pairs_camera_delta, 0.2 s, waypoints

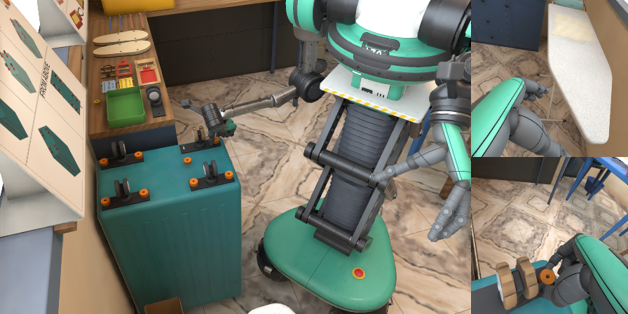R -70 -65 1301, -21 62 76, 48 -61 63, 12, tips 15 27 124, 15 64 125, 6 44 74, -10 40 66, -21 39 59. L 269 73 588, -66 68 32, -51 -71 48, 96, tips 15 12 123, 21 -106 124, 4 -106 125, -13 -107 122, -28 -104 102. Base. Camera 1568, -2 -73 -68

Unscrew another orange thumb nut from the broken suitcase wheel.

R: position x=-1 y=-1 z=+0 rotation rx=-0.4 ry=-15.4 rz=-14.3 grip=-12 thumb thumb_x=+1 thumb_y=+18 thumb_z=-5 index index_x=+2 index_y=-13 index_z=-4 middle middle_x=+0 middle_y=+0 middle_z=-3 ring ring_x=+0 ring_y=+0 ring_z=-3 little little_x=+0 little_y=+0 little_z=-2 | L: position x=+0 y=+0 z=+0 | base forward=+0 left=+0 turn_left=+0.0
